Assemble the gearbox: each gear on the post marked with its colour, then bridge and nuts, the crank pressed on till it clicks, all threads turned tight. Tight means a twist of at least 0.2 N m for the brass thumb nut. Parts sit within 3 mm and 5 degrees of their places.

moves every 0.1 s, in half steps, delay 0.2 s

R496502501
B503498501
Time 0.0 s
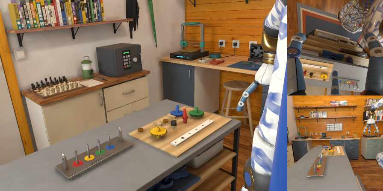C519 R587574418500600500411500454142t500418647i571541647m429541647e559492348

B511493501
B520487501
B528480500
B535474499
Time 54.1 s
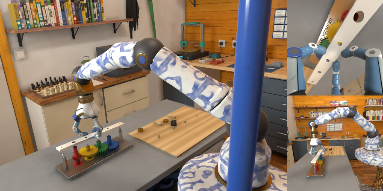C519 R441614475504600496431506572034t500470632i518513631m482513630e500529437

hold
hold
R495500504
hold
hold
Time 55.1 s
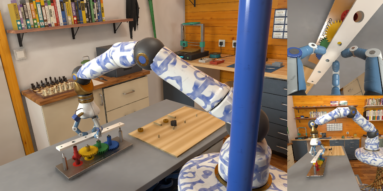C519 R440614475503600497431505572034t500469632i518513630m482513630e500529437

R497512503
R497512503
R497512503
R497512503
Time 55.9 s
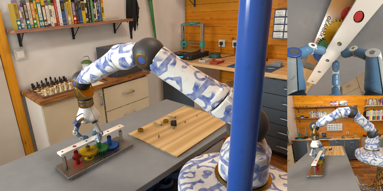C519 R440618475503600502430500571034t500469632i518513630m482513630e499529435

R497512503
R497512503
R497510503
hold
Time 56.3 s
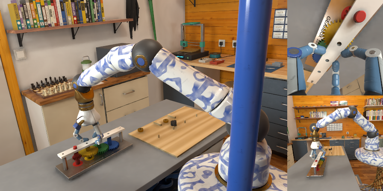C519 R440620475503600502430501571034t500469632i518513630m482512630e499530435

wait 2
Rt500504499i500497499m500497500
Rt500500499i499500500m501500500
Rt500499501i501500500m499500500
Rt500499503i502501500m498501500
Rt500499503i503501500m497501500
Rt500497505i503501500m497502500
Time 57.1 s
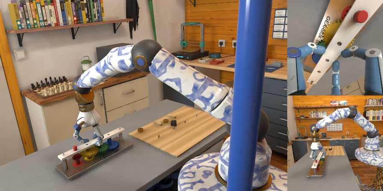C519 R440621475503600502430500571036t500467633i518513630m482513630e498530435

Rt500498502
Ri503502500m496502500
Rt500501498i506503503m494502503
Rt500502498i506502504m494502504
Rt500502497i505501503
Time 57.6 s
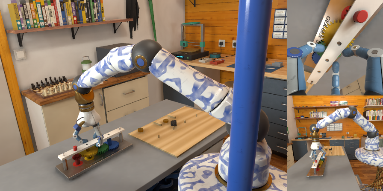C519 R440621475503600502430500571043t500465637i522515630m478515630e498530435

Ri503500502m497501502
hold
hold
R497492503t500496504i505503505m496502505
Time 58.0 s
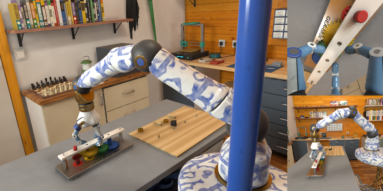C519 R440621475503600502430500571050t500467634i528516634m472517634e498530435

R497476503t500492506m496502505
R497464503t500496505
R497462503
R497472503t500500501
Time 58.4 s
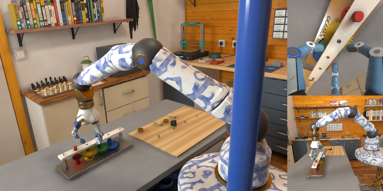C519 R440617475503600502430500571060t500461639i533519639m468519639e499529435

R497488503t500501499
hold
hold
hold
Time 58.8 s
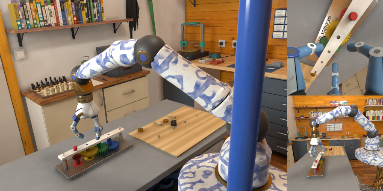C519 R440612475503600502430500571060t500462640i533519639m467519639e501527434

Rt500498502i501501502m498501502
Rt500488506i510506506m489506506
Rt500472509i519511508m480511508
Rt500464506i528516506m472516506
Rt500470501i525514502m475515502
Ri519511499m481511499
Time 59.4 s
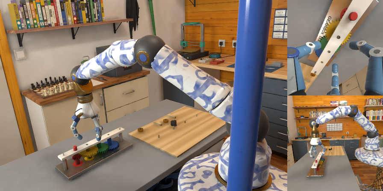C519 R440612475503600502430500571084t500449646i542525645m457525645e500527434

Rt500492498
hold
hold
Rt500501500
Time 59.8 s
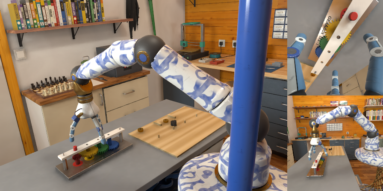C519 R440612475503600502430500571142t500419647i570540647m430540647e500527434

R499498504500498500500t500512501i495497500m505497500
R502492508500492500500t500514501i490494500m510494500
R509490516500488500500t500511500i490494500m509495500
R519492526500484500500t500507499i491495499m509495499
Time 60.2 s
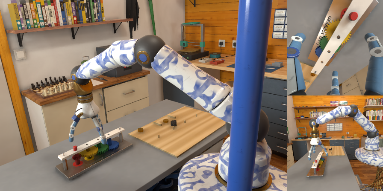C519 R440612475503600502430500571142t500421647i569540647m430540647e501527434

R527496533497478499500t500505499i491495499m509495499
R532500536497474499500t500504500i491494500m509495500
R536502541500472500500t500505500i490494500m510494500e532464494
R539502542500472500500t500507500i489494500m511494500
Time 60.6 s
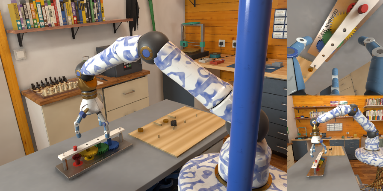C519 R445610480503600502421501562115t500434646i556533647m443533647e504524437

R539502542500472500500t500508500i490494500m510494500
R537502543499472498500t500508500i489494500m510494500
R537502543499472498500t500508500i490494500m510494500
R539502542500472500500t500508500i490494500m510494500
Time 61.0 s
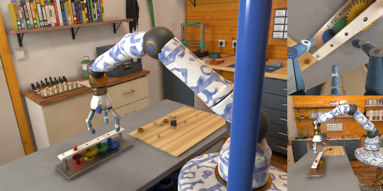C519 R454610488502600502410501543091t500442646i544526646m455526647e508522440

R539502542500472500500t500508500i490494500m510494500
R539502542499470498500t500510500i490494500m511494500
R537504543499470498500t500512500i490494500m511494500
R539504542500472500500t500512500i496498500m505497500
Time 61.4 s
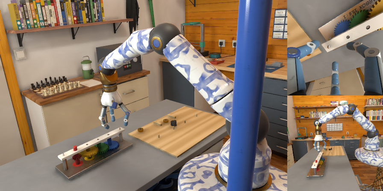C519 R463610496502600502403501523067t500452647i532519647m467519647e513520445

R539504542498472501500t500512500i496498500m504497500
R537506543498474501500t500509500i499500500m501499500
R534510542500474500500t500502499i493496498m507496498
R534512540500474500500t500501500i499499500m501500500
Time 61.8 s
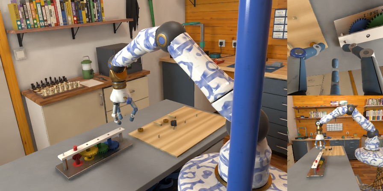C519 R471610505501600502400501501044t500466647i524514647m476514647e518520451

R533514538499474498500t500501500i499499500m501500500
R532518536499474498500t500506499i496498498m505498498
R529524533500476500500t500501500i501501500m499501500
R527528531500476500500t500501500i499500500m500499500
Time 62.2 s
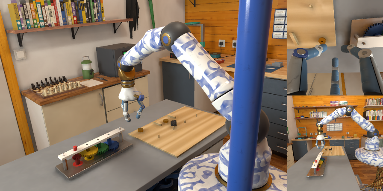C519 R479612513501600501402501481037t500470646i521512646m479512646e522521456

R521534527500476500500t500503499i496498499m504497499
R516536522498478501500t500500501i501500500m499500500
R511536515498482501500t500501501i503501501m497502501
R506532511500484500500
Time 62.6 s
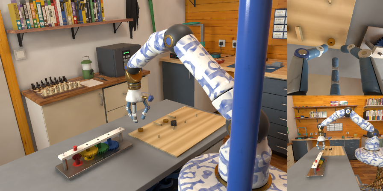C519 R486618518501600501407501463032t500473646i520512646m480511646e525523461

R500530506500490500500
R499526504500496500500
R497518505
R497510503
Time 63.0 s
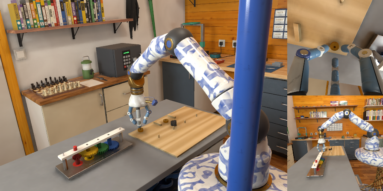C519 R488624520501600500412501452035t500474647i522512646m478513647e525526464

hold
hold
hold
R499514504
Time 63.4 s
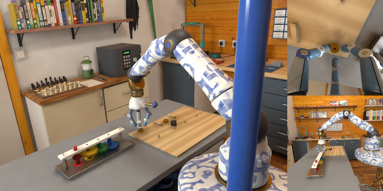C519 R488626520501600500412501452036t500474647i522512646m478513647e525527465

R499524504t500503500i498499500m502499500
R499526504t500506500i496498500m504498500
R499522503i496498500
R497514503t500506500i496498500m504497500
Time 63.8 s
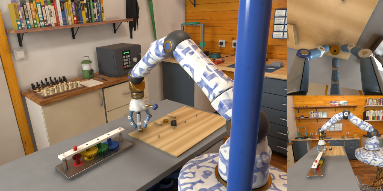C519 R488629520501600500412501452034t500476647i521512646m478513647e525528466

Rt500506500i496498500m504497500
Rt500501500i496498500m504497500
Rt500502499i499499499m502499499
R497502505500498500500t500506497i495497497m506497497
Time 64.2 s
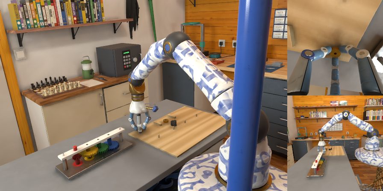C519 R488631520501600500412501452024t500482648i517510647m482510647e524529466

R499488504500490500500t500510496i490494495m510494495
R497472503500480500500t500512495i488493494m513492493
R496458499500464500500i488493494e517452469
R493448498500450500500t500510495
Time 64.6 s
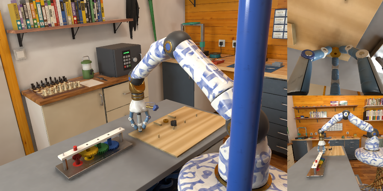C519 R488629520501600500415501447022t500483647i517510646m483510647e525528466

R484438490500438500500
R475432481499430498500
R463442463499424498500
R453458450498422501500
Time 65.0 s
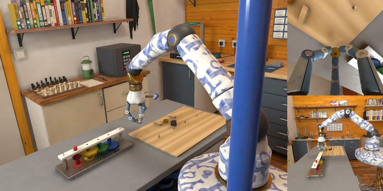C519 R486616518501600501443501418021t500483646i516510646m483510646e528523463

R446480444498422501500
R442494443500424500500
R446502448499432498500
R454504454498442501500
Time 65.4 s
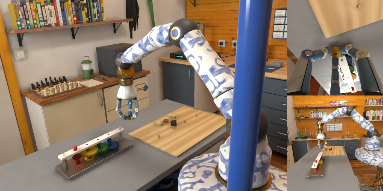C519 R476609507501600501498501400021t500483646i516510646m483510646e529518459

R466512467498456501500
R479518479498470501500
R487514494498484501500
hold
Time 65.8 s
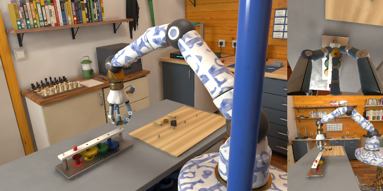C519 R467610497501600501537500407021t500483646i516510646m483510646e526519457

hold
R497502503500498500500
R497504505500490500500
R496508508501484502500
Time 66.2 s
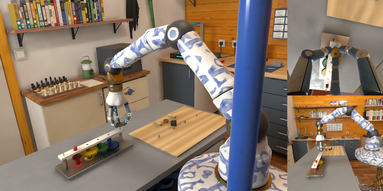C519 R466611497501600500541500409021t500483646i516510646m483510646e526519458

R496510508501482502500
R497510503500484500500
R499510503500486500500
R499510503500486500500
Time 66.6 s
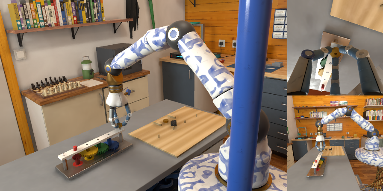C519 R466612497500600500551500414021t500483646i516510646m483510646e526520459

R497510503500486500500
R497510503500486500500
hold
hold
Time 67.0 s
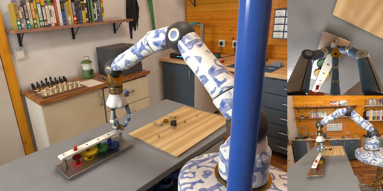C519 R466614497500600501560500420021t500483646i516510646m483510646e526521460

R497504505499546498500
R499504504497592499500
R499504504498608501500
R499504504500610500500e492470456
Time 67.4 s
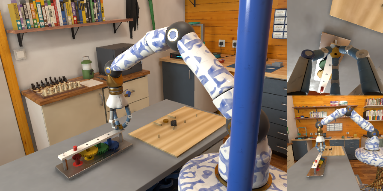C519 R466614497501600500542500409021t500483646i517509646m484510646e526521459

R499504504499610498500
R499504503499610498500t500509497i488494494m511490494
R501504502499612498500
R501504502498610501500
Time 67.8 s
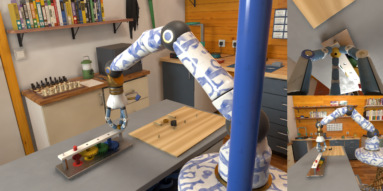C519 R467614497500600500461500408021t500483646i517509646m484511646e522520455

R499506503498610501500
R499506503499608498500
R499504503499610498500
R499504503497610499500
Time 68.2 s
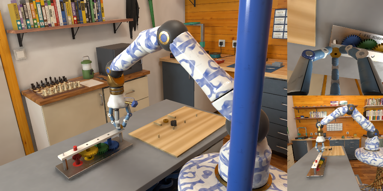C519 R467614497500600500406500467021t500483647i516510646m483510646e519519451

R498506501498610501500
R496506501500610500500e490480455
R496504501499610498500
R497504503497610499500
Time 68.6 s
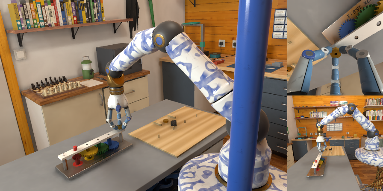C519 R467614496499600500412499547021t500484647i516510646m483510646e515519446

R497506503498610501500
R495506504500610500500
R495506504500610500500
R495506504500610500500
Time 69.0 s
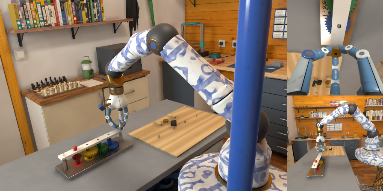C519 R467614496499600500475500597021t500483647i516510646m483510646e511520442

R495506504500610500500
R495506506500610500500e486492456
R495506506500610500500t500509495i488493494m512492493
R495506506500610500500
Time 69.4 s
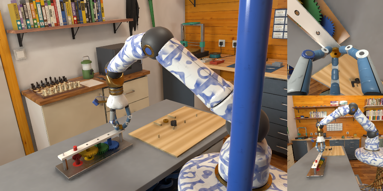C519 R466614496499600500556500583021t500483647i516510646m483510646e506522438

R495506506498610501500
R495504506497608499500t500507497i491495496m509494496
R496506508499610498500t500502499i497498499m503498499
R496506508500596500500t500499500i501500500m499500500
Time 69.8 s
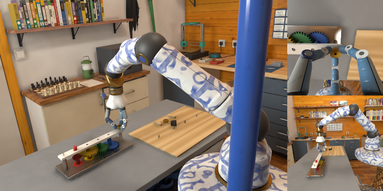C519 R466614496499600500599501515021t500483646i516509646m483510646e502525433

R497504505500516500500t500499500i501501500
R497504505502434499500t500498500i502501500m499500500e517470482
R499502503502398499500t500497500i502501500m499500500
R499502503500390500500t500493500i505502500m497503500
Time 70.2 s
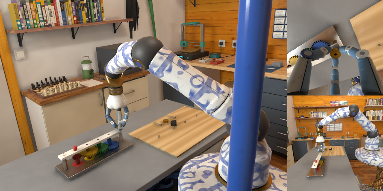C519 R466614497500600500598500480025t500481646i517511646m481511647e499528432

R499502503500388500500i504502500m496503499
R499502503500388500500m498502500
R499502503500388500500
R499502503500388500500
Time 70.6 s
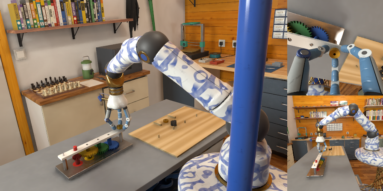C519 R466614497499600500581500558035t500475646i521512646m477513646e503524435

R497502503500390500500
R497502503500390500500
R497502505500388500500
R499502504500390500500e528470495
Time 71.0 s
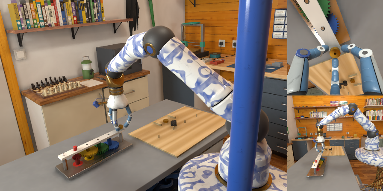C519 R466614496500600500511500599036t500474646i522513646m477513647e508521439

R499502503500390500500
R496504501500390500500
R497502503500390500500
R497502505500390500500
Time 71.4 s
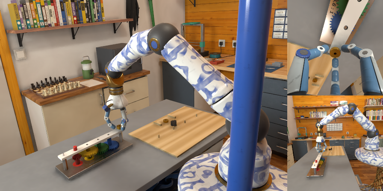C519 R466614496500600500433500575036t500474646i522513646m477513647e511520443

R499502503500390500500
R499502503500390500500
R497504503500390500500
R497504505500388500500
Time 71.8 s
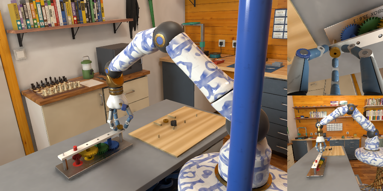C519 R467614497500600500400500501036t500474646i522513646m477513647e515519448

R497504505500390500500e528478495
R499504503501390502500
R498504501501390502500
R497504503500388500500t500503500i499499500m502498500
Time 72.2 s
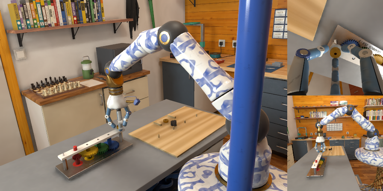C519 R466614497501600500432500427036t500474646i522513646m477513647e519519452

R497504503500390500500t500505500i494496500m507496500
R497502503501390502500i492495500m504497500
R499502503501390502500t500505500i496498500m505497500
R499502503500398500500t500505500m505497500
